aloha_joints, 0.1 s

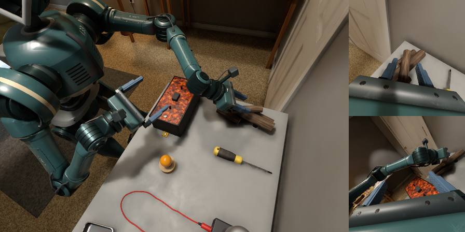R joints 8 26 -1 141 -107 59 7, 394 -91 235, 53 85 -7, 75 -51 -42, 110. L joints 84 4 -95 63 -148 69 85, 695 16 104, 80 15 -58, 19 -98 -1, 49. Torso joints 304. Base. Camera 587 -409 628, -22 52 -82, 97 23 -11
[1.465, 0.065, -1.662, 1.092, -2.584, 1.211, 1.475, 0.45, 0.140, 0.460, -0.010, 2.457, -1.866, 1.022, 0.124, 1.00, 0.304, 0.000, 0.000, 0.000]

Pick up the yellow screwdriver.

[1.544, 0.169, -1.637, 1.305, -2.469, 1.249, 1.384, 0.47, 0.145, 0.461, -0.010, 2.458, -1.867, 1.024, 0.131, 1.00, 0.303, 0.000, 0.000, 0.000]
